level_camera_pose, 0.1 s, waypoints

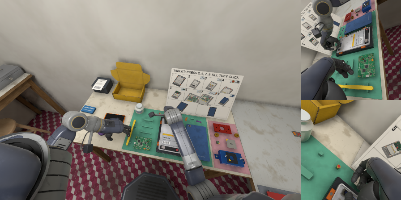R 101 659 379, 0 100 0, 10 0 100, 11, tips 17 28 106, 18 65 107, 6 43 74, -10 40 65, -22 39 59. L -157 575 225, 1 100 0, -94 0 -33, 71, tips 15 -4 124, 24 -89 126, 6 -90 125, -10 -40 66, -22 -39 59. Base. Camera 697, 0 78 63, 100 0 0
R525665345500600500510500600011t500500500i500500500m500500500r500500500l500500500 L461644306501600500406500467071t500500500i500500500m500500500r500500500l500500500 B500500500

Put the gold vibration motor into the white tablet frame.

R522665350500600500465500594011t500501500i500500501m500500499 L461644306500600500406500466072
